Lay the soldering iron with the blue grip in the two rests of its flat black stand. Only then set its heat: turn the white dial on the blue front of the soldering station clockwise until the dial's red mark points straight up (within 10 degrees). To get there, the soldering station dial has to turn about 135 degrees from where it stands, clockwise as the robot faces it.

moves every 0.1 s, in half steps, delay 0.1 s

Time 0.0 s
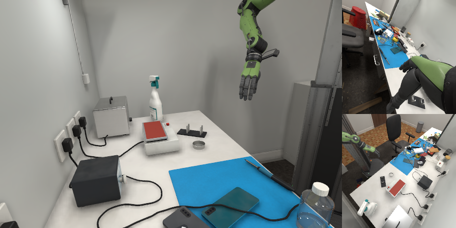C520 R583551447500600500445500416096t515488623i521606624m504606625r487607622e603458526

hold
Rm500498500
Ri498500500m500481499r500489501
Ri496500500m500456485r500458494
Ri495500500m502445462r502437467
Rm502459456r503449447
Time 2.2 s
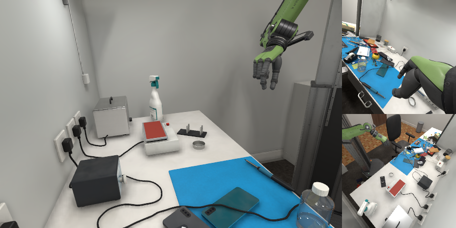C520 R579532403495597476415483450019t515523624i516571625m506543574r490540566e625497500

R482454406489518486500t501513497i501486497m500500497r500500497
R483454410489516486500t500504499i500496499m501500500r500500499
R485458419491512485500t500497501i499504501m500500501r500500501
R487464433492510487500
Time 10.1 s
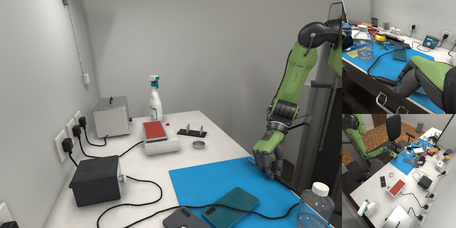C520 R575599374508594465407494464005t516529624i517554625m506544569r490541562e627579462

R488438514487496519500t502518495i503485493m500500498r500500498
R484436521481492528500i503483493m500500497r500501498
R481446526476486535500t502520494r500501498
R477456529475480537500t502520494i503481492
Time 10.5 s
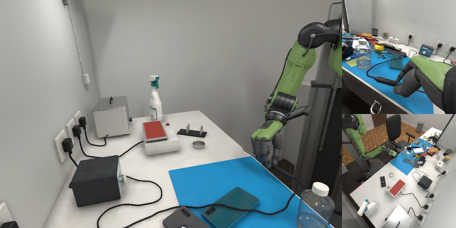C520 R572588376497591458409480463005t515530624i517555625m506544567r490542560e623578469

R468466537475476537500t502521493i504480491
R457470543477472531500t502522493i504479490
R442476550482468524500t503523492i504478489
R432478548488464514500t503524491i504477488
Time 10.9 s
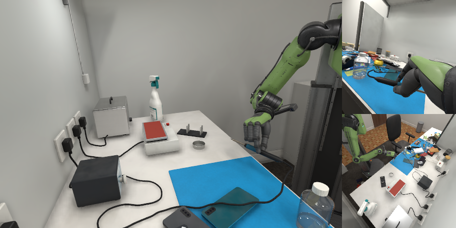C520 R565579383484579441425451455004t515530624i516555625m506544566r490542559e612567493

R422480549495462507500t503525491i504476488
R418480550502462500500t504526490i504475487
R415480557507464497500t505527490m500501499r500500499
R415480565511466496500t505529489i505474486
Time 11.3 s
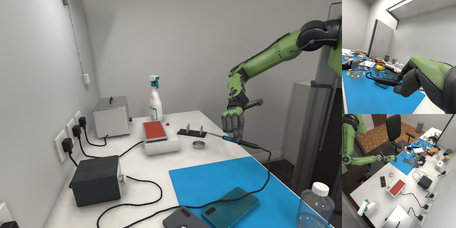C520 R550575394496576435442445439004t514530624i517554625m506544566r490542559e588536507

R417482577513468495500
R423482588513470495500t505531487i506472484m500500499
R431482599511472496500
R441484607511476496500t504533486i506471483m500500499r500501499
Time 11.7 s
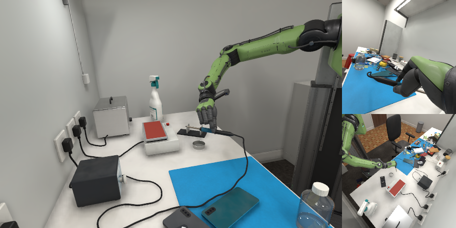C520 R533572410513581443457453423004t515530624i516554625m506545565r490542558e576512506

R454492614511480494500t505533485i507470482
R469502618511484494500t505534485i507469482m500500499
R484516621511490492500t505535484i507468481r500500499
R496530621511496492500
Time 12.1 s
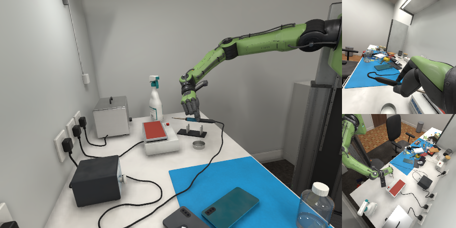C520 R523570433524585453467461414004t515530624i516554625m506545564r490543557e573505504

R505542611511502492500
R510550596509510492500
R509554570507516495500
R504554544508518499500t505531487i506471484m500500499
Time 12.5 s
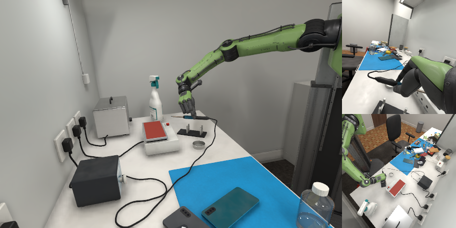C520 R523578456529586458464469412004t515531624i516555625m506545564r490543556e575508506

R500538522506512501500t504526490i505476487
R501518508502506502500t504522492i504479490
Rt503516495i503485493r500501499
hold
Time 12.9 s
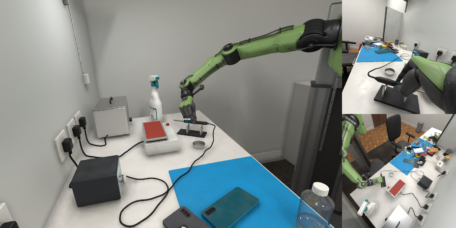C520 R523586463526587458456472415004t515530624i516555625m506545563r490543556e578512509

hold
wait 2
R500498498
hold
hold
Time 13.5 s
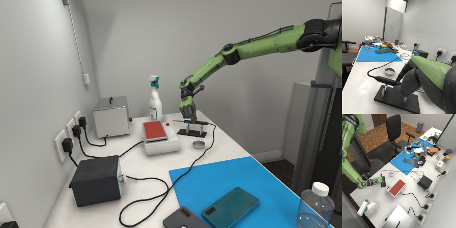C520 R523586462525587458456472415005t516530624i517555625m506545563r490544555e578512509

R502504498499500504500
R501510496497500507500
R503516495501500508500
R504518497505500507500
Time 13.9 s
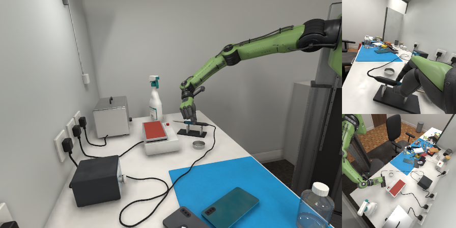C520 R523587462523588458457470415005t516530624i517555625m506545563r490544555e578513509

R502520498509500506500
R502518498509502504500
R500514498507502505500
R502510500507500503500t502512497i501488496
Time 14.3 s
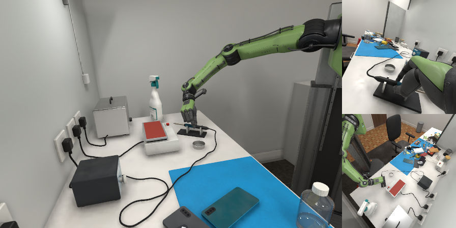C520 R523591461519591463457473414005t516530624i517555625m506545563r490544555e579513509

R500506500t500504499i500496499
Rt500499500i500501500
Rt500498500i500502500
Rt500497500i500503500
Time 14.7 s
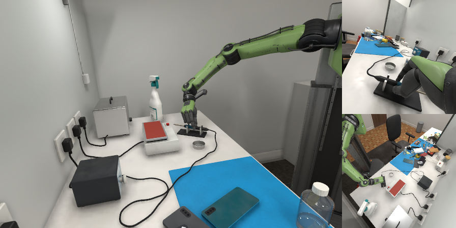C520 R523592461518592465458475413007t516528624i517557625m506545563r490544555e578512509

Rt500496500i500504500
Rt499493500i499511500m500499505r500498504
Rt500497500i499510500m500499504r500497506
Rt499499500i498508500m500499508r500499506
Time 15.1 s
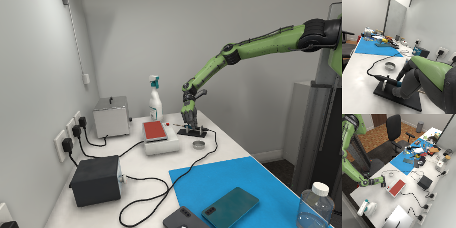C520 R523592461518592465458475413016t516523624i517565625m506544565r490543557e578512509

Rm500500506r500499506
Rm500500506r500499505
Rm500500502
Rm500500502
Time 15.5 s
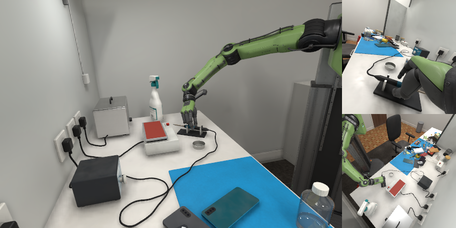C520 R523592461518592465458475413018t515523624i515570625m506543573r490541565e578512509

Rr500500501
hold
R500496500t500495500i500505500
R496474501497494496500
R488446502495488495500
R474422493494484501500i500502500
R459412477494484511500
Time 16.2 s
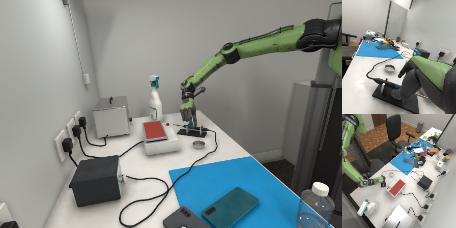C520 R522587462521591464461474412025t515519624i515575625m506543574r490540566e577510508

R441418456497488527500
R427432438498494543500
R421448425500502555500
R422460421499508561500
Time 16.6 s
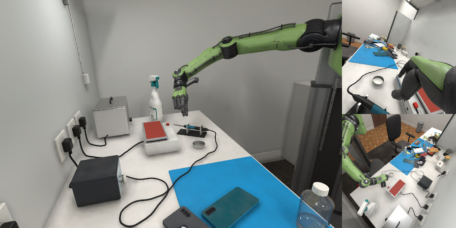C520 R510571454508593463474466410026t515518624i515576625m506543574r490540566e573503503

R430476422500512565500
R443490425500516565500
R458502427502520565500
R469506431504524564500
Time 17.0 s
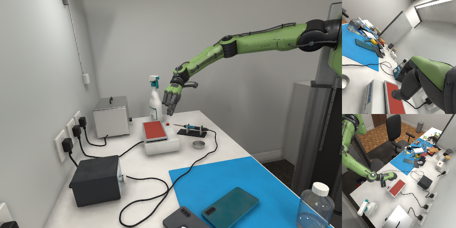C520 R494565438465587465484458411026t515518624i515576625m506543574r490540566e573504503

R477504433507526560500
R482500436510528555500
R484492438513528548500
R482488436516526542500
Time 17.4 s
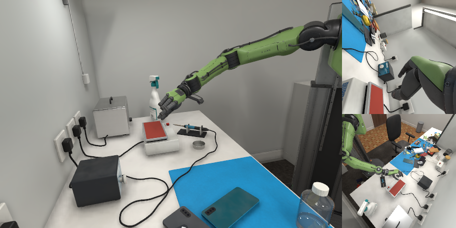C520 R487564425427565479487456411026t515518624i515576625m506543574r490540566e577521503

R481482434521522535500
R479478431524520530500
R474472428527518523500
R471466424532516518500
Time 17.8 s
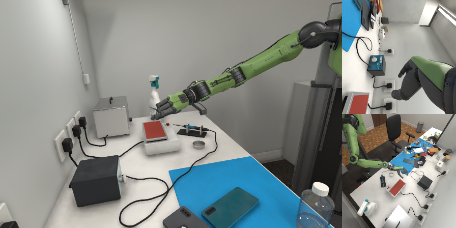C520 R482560413411545500482465408026t515518624i515576625m506543574r490540566e580542488

R467460423535514512500
R465454421538510507500
R463448422541506502500
R461442422546500497500
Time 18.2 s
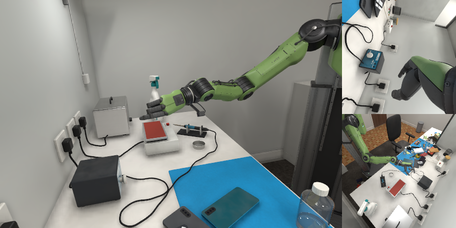C520 R475552398408534519475486404026t515518624i515576625m506543574r490540566e578548460

R463434424548496493500
R466430427549488489500
R474426436546482487500
R484424446544478486500
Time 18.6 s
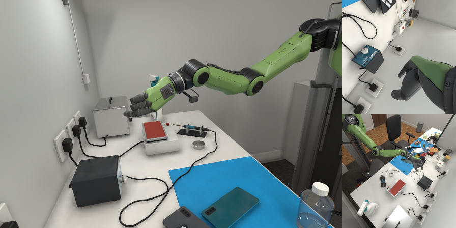C520 R468539382409531527478519404026t515518624i515576625m506543574r490540566e574532432

R496426458540474486500
R506426468538468487500
R516436479533468490500
R522446490523472492500
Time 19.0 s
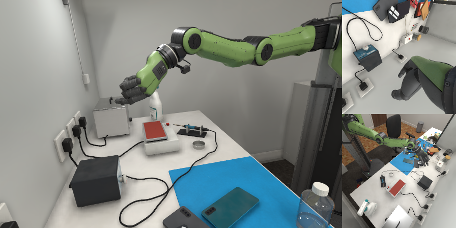C520 R466525373408532520498548412026t515518624i515576625m506543574r490540566e572501419

R518470497513482495500
hold
hold
hold
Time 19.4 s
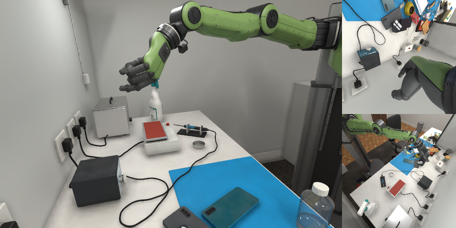C520 R469517371407534511512558419026t515518624i515576625m506543574r490540566e572484419

hold
hold
hold
R500500502
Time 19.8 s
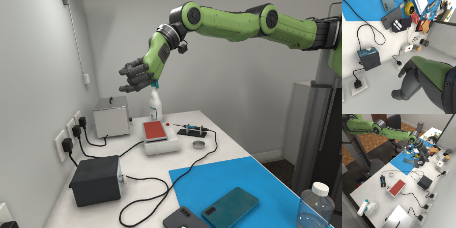C520 R469517371407534511512558419026t515518624i515576625m506543574r490540566e572484419

hold
hold
hold
R502502500
R500506500e500510500
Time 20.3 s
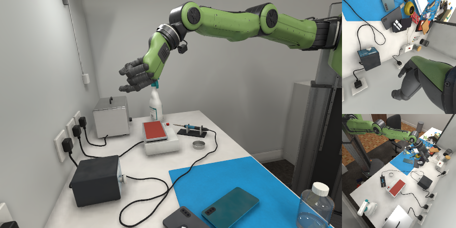C520 R469517371407534511512558419026t515518624i515576625m506543574r490540566e572483419

R500514500502500500500e500520500
R500524500e500528500
R500530500500500500500e500528500
R502540500e500534502
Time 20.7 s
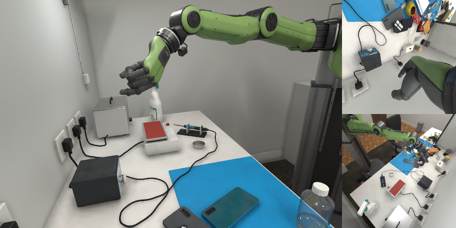C520 R469520371407534511512558420026t515518624i515576625m506543574r490540566e572487419

R500544500e500540502
R500550500e500542500
R500546500e500540500
R502542500e500538500
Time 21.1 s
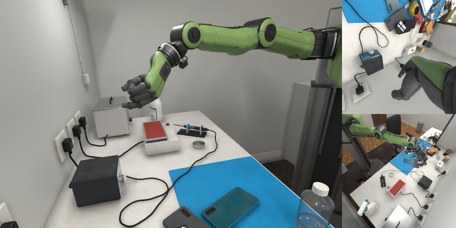C520 R469529371407534511512558419026t515518624i515576625m506543574r490540566e572494419

R502538500e500540500
R500540500e500542500
R500538500e500542500
R500538500e500540500
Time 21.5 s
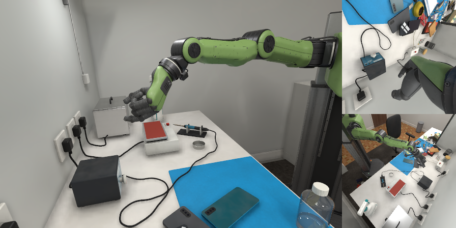C520 R469538371407534511512558419026t515518624i515576625m506543574r490540566e572503419

R500536500e500538500
R500538500e500536500
R500536500e500534500
R502534500e500534500
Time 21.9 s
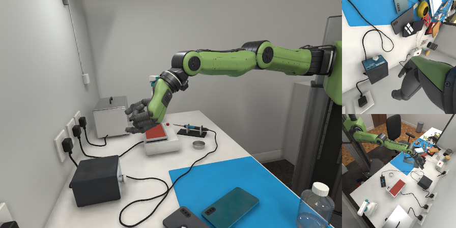C520 R469546371407534511512558419026t515518624i515576625m506543574r490540566e572511419

R502534500e500538500
R500540500e500542500
R500538500e500540500
R500538500e500540500
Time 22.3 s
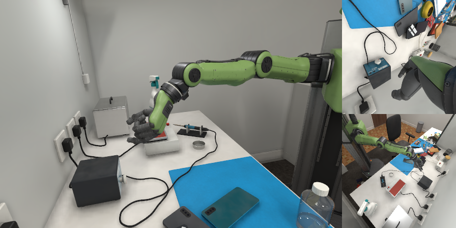C520 R469554371407534511512558419026t515518624i515576625m506543574r490540566e572519419

R500536500e500538500
R500536500e500538500
R500536500e500536500
R502538500e500536500
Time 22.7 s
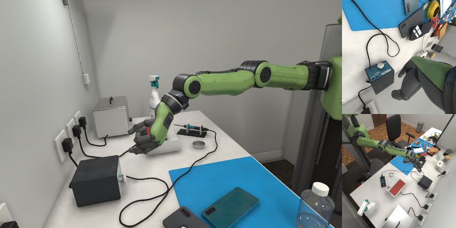C520 R469562371407534511512558419026t515518624i515576625m506543574r490540566e572527419

R502538500e500538500
R500538500e500540500
R500538500e500540500
R500540500e500540500
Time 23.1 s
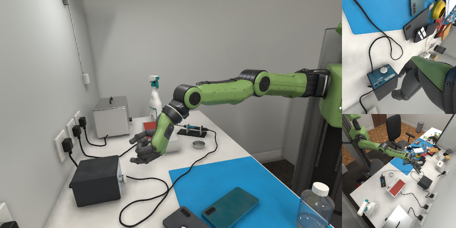C520 R469570371407534511512558419026t515518624i515576625m506543574r490540566e572535419

R500538500e500538500
R500538500e500536500
R500536500e500536500
R502534500e500536500
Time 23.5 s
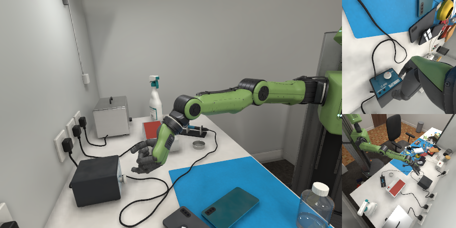C520 R469578371407534511512558419026t515518624i515576625m506543574r490540566e572543419

R500536500e500538500
R500536500e500538500
R500536500e500538500
R500532500e500536500
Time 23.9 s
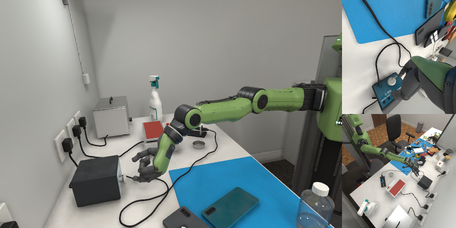C520 R469585371407534511512558419026t515518624i515576625m506543574r490540566e572550419

R502524500e500536500
R502516500e500526500
hold
hold
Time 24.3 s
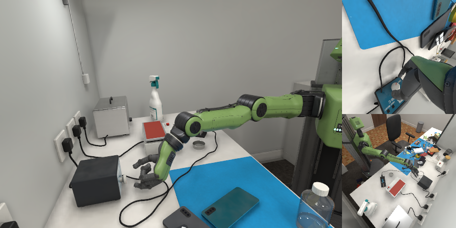C520 R469591371407534511512558419026t515518624i515576625m506543574r490540566e572557419

hold
hold
R489504498497500507500t500502500i500498500
R481506497495502515500t500506499i500495499
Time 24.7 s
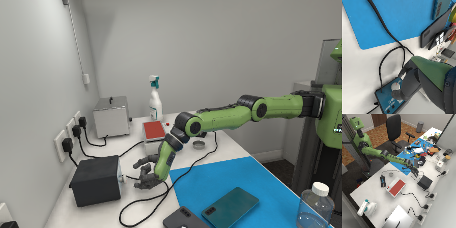C520 R469591371407534511512558419026t515518624i515576625m506543574r490540566e572557419

R475510497495502519500t500501500i500498500
R473510495494500523500t501508499i501493499m500500499r500500499
R477508494494500523500t500498501i500501501m500500501r500499500
R483504495495500519500m500500501
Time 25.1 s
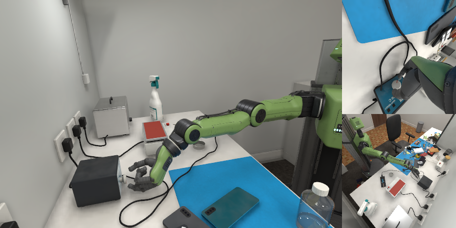C520 R464592370403523510504556417020t515522624i515572625m506543574r490541566e572562419

R487504496497500515500r500500501
R491504498498500511500t500498500
R496500499499500506500
hold
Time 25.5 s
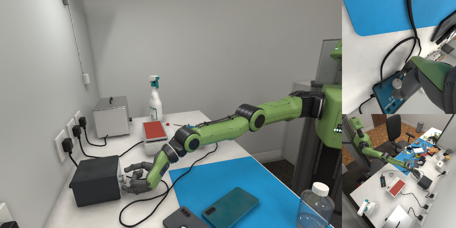C520 R461592369401512510498554416023t515520625i515573626m506543575r490540566e572567419

hold
hold
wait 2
R500500498
hold
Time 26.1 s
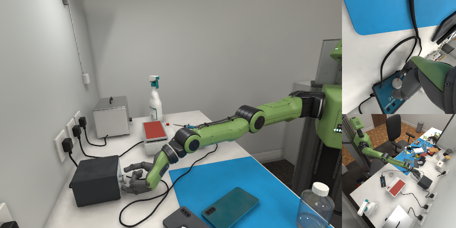C520 R461592369401511510497554416023t515520624i515573626m506543575r490540566e572568419

R500502500
R500500500
hold
Rt500505500i500495500
Rt500506500i500494500
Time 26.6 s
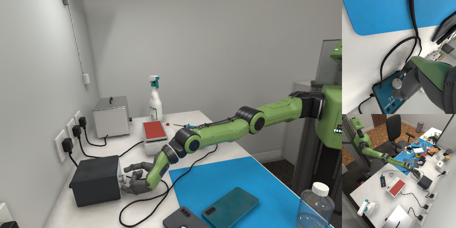C520 R461592369401511510497554416023t515520624i515573626m506543575r490540566e572569419

Ri500494500
Rt500505500i500494500
Rt500504500i500494500
Rt500502500i500498500
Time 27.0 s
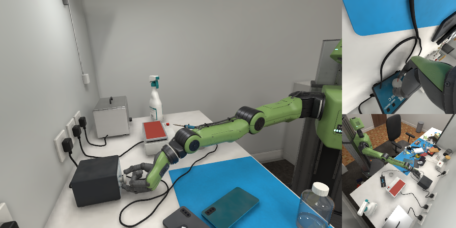C520 R461592369401511510497554416014t515526625i515567626m506543575r490540566e572569419

Rt500504499i500494498m500500499r500500499
Rt501508498i501490497m500500497r500500497
hold
Rt501510498i502490498m500500497r500500497
Rm500500497r500500497
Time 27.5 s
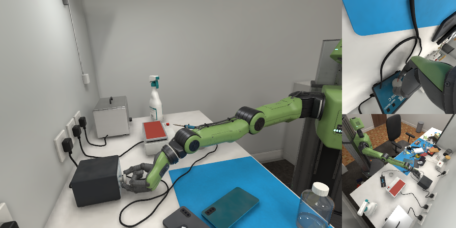C520 R461592369401511510497554416012t515527624i515565626m507543572r490540564e572569419

Rm500500497
Rt500509498i501489497m500500497r500500497
hold
Rm500500497r500501497
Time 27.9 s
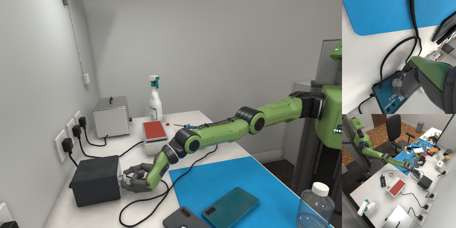C520 R461592369401511510497554416012t515528624i515565626m507544568r490540560e572570419

hold
Rm500500497r500501497
hold
Rm500501498r500501498
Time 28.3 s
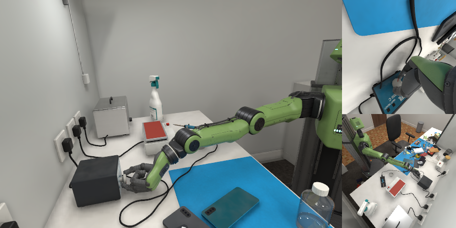C520 R461593369401511510497554416012t515528624i515565626m507544565r490541557e572570419

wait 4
Rt501504499i501496499m500500501r500500501
Rt500496500i500504500m500500502r500499502
Rt498495500i502504500m500500503r500499503
Rt493497500i507502500m500500503
Rt487502500i513498500r500500502
